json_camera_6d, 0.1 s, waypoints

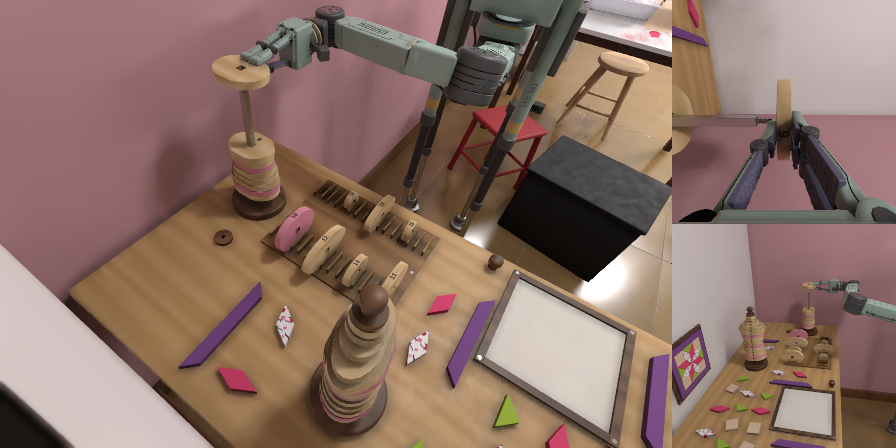R -157 -313 717, -58 60 -54, 5 -64 -76, 15. Base. Camera 695, 6 -65 -76
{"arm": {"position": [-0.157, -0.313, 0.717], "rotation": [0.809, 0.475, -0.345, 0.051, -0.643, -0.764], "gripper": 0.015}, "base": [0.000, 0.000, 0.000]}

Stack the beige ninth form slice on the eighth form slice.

{"arm": {"position": [-0.159, -0.310, 0.722], "rotation": [0.810, 0.473, -0.346, 0.049, -0.643, -0.764], "gripper": 0.008}, "base": [0.000, 0.000, 0.000]}
